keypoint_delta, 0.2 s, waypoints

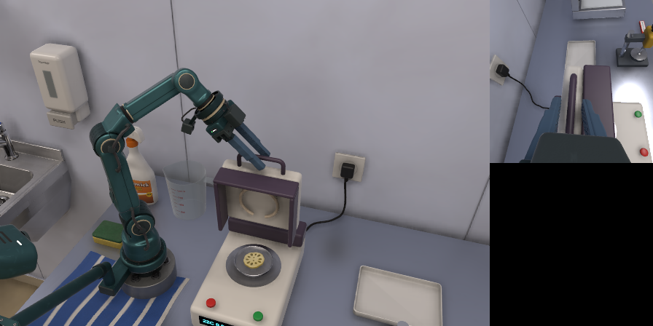R 32 553 782, 66 75 -8, -31 17 -93, 27. Camera 1820, 0 59 81, 100 1 0

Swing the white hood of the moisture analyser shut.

R500500500494503483505496517
